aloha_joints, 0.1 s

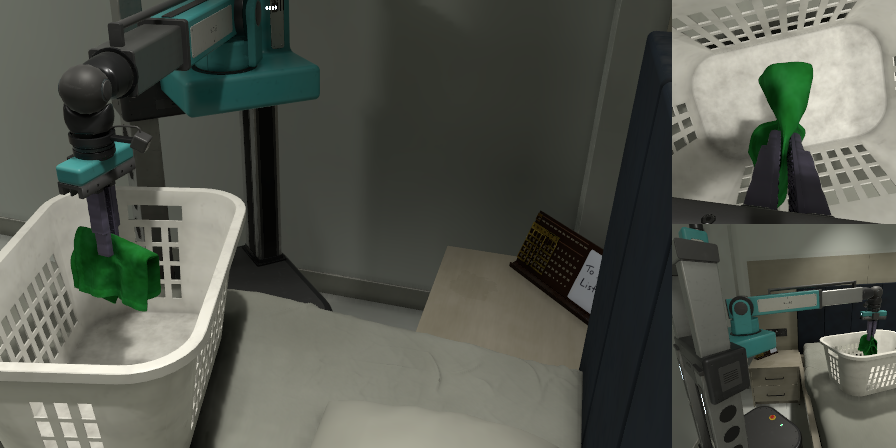R joints 35 92 212 0 -92 -75, 646 -423 862, 0 0 -100, 64 -77 0, 9. Torso joints 581. Camera 1757 -582 1457, -79 41 -46, 46 89 1
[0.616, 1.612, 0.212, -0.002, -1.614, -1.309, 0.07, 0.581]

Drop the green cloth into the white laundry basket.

[0.616, 1.546, 0.211, -0.003, -1.545, -1.314, 0.03, 0.581]
